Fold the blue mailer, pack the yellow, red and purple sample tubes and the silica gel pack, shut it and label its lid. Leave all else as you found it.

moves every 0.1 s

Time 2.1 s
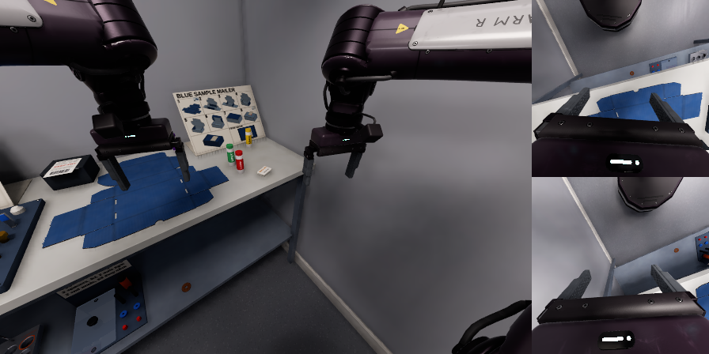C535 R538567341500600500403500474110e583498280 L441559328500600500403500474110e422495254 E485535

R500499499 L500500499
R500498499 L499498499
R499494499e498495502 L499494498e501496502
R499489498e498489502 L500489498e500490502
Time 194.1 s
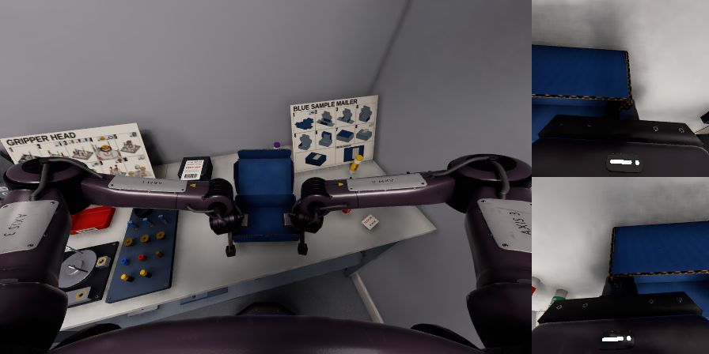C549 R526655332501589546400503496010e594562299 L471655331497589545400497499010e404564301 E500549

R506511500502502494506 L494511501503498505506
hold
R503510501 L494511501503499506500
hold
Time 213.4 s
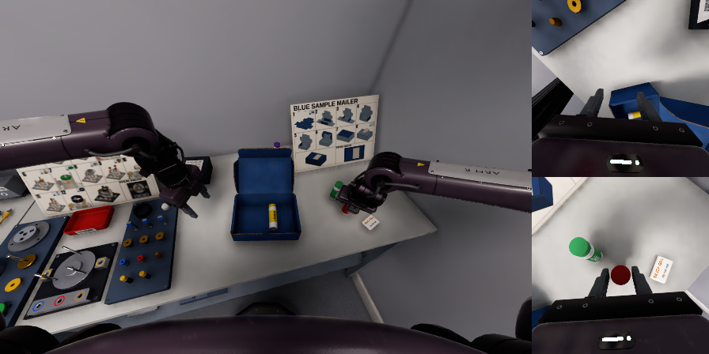C549 R577641340523588541587500451040e618547276 L449619324517599500532494594061e383531276 E500549

R500499499500500500496
hold
R500499499500500500496
hold
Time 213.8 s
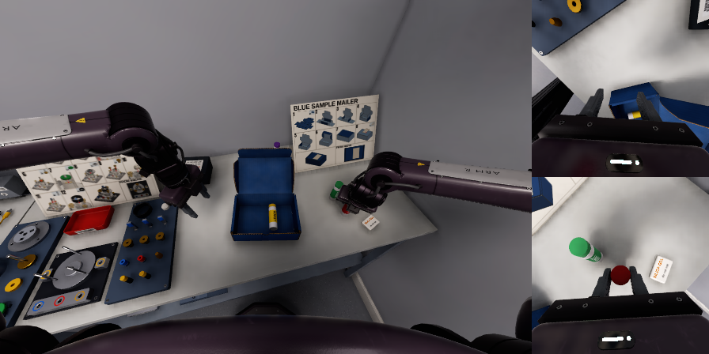C549 R577641340523588541587500451032e618547276 L449619324517599500532494594061e383531276 E500549

R499499499500500500496
hold
R500499499500500500496
hold
hold
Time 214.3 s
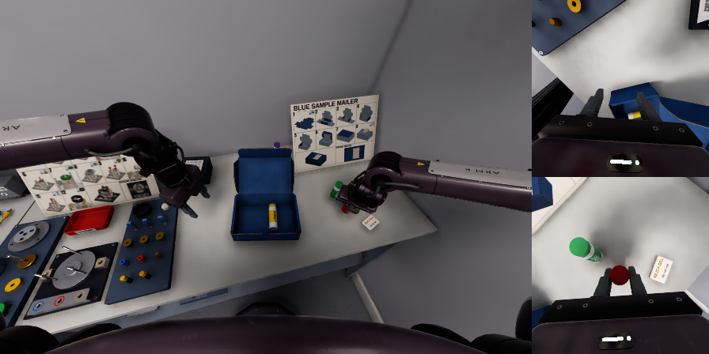C549 R577641340523588541587500451029e617547276 L449619324517599500532494594061e383531276 E500549

R499496499
R497479499500499500500
R492462497498498501500
R476457490493495502500e493479506
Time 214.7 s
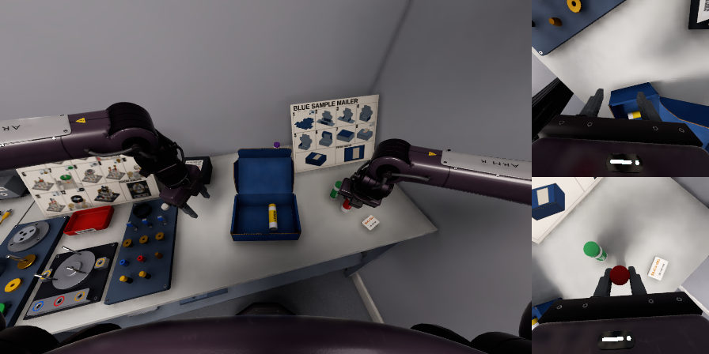C549 R573630339521590539588500453029e618544274 L449619324517599500532494594061e383531276 E500549

R460461484489491503500e481468517
R450466482486488503500e471461523
R446471480484487503500e466460523
R444478479483487504500e462461521
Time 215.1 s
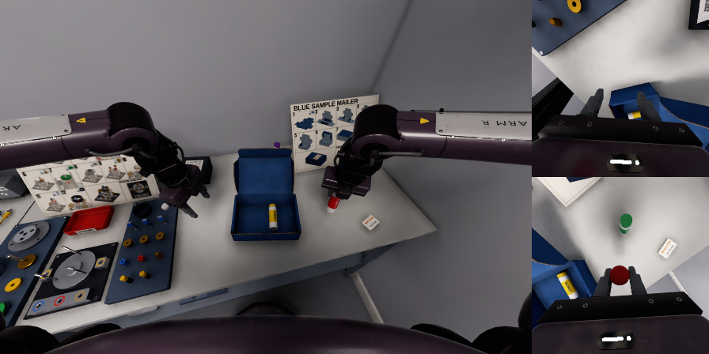C549 R552617332511597522595496470029e608529282 L449619324517599500532494594061e383531276 E500549

R443485478483487504500e459468521
R442492478483486504500e458482524
R441498478483486505500e459495526
R443506479483487505500e458504527
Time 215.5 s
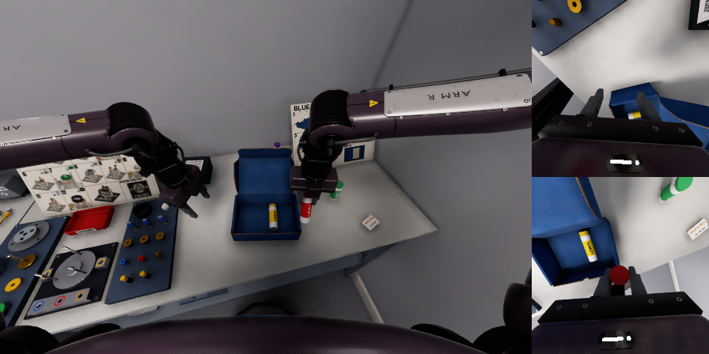C549 R526614323503600498600497492029e590520292 L449619324517599500532494594061e384531276 E500549

R449512481485488504500
R468509487491492503500
R487503493496497502500
hold
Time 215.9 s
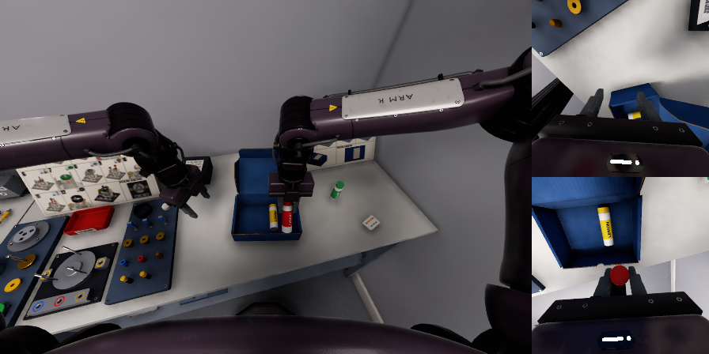C549 R515617318500599486600500501029e579522299 L449620324517598500532494595061e384531276 E500549

R502500498
hold
hold
B501501500
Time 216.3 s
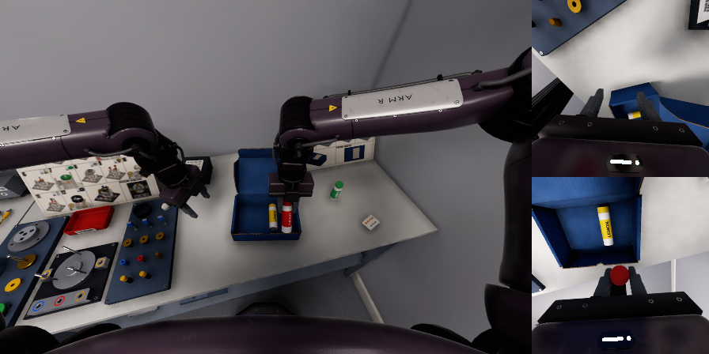C549 R514618318500599486600500501029e579522299 L449619324517598500532494594061e384531276 E500549

B505508500
B512521500
B519533500
B523539500
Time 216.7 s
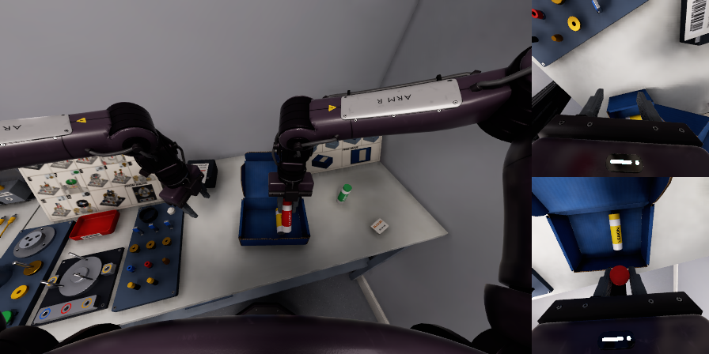C549 R514618319499599486600501501029e579523299 L448619325517599500532494594061e384531276 E500549

B523537500
B518529500
B509515499
hold
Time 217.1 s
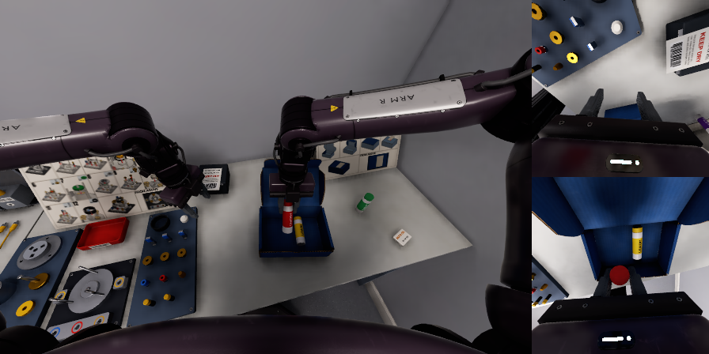C549 R516618317501599486600499501029e583522297 L451620323518598500532495595061e387531274 E500549

hold
hold
hold
hold
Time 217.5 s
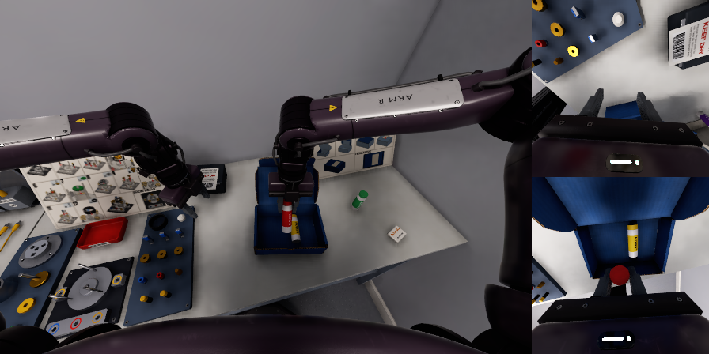C549 R514617319500599486600500501029e578523299 L449619324517599500532494594061e383531277 E500549

hold
hold
hold
hold
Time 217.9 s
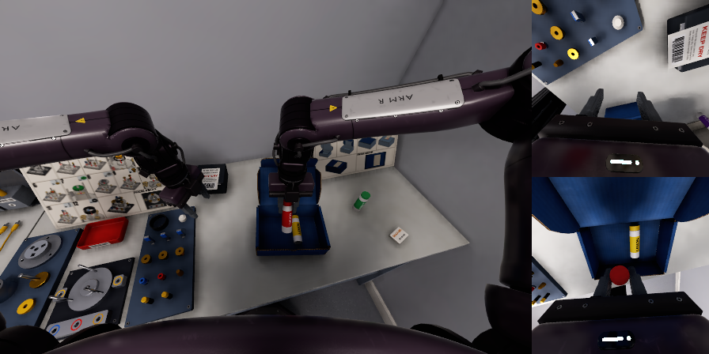C549 R515617318500599486600500501029e579522299 L449619324517598500532494595061e384531276 E500549

R502520495
R502541493
R503548492
R504545492
